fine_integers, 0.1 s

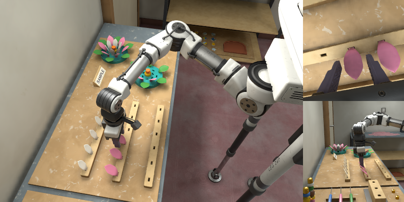R 700 133 861, -7 -1 -100, 0 100 -1, 50. Base. Camera 534 580 1652, 7 -63 -77, -99 -16 4
70004,13321,86135,-18,-30722,140,5006,0,0,0

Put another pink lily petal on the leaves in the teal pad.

69994,13317,86147,-81,-30721,138,3106,-1,-3,1
